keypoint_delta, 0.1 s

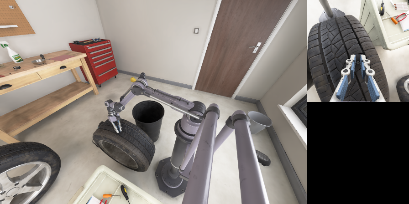R -287 721 498, 21 90 -38, -71 -12 -69, 13. Camera 1396, 0 64 76, 100 0 0

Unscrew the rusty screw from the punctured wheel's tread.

R503497501501501501487499493
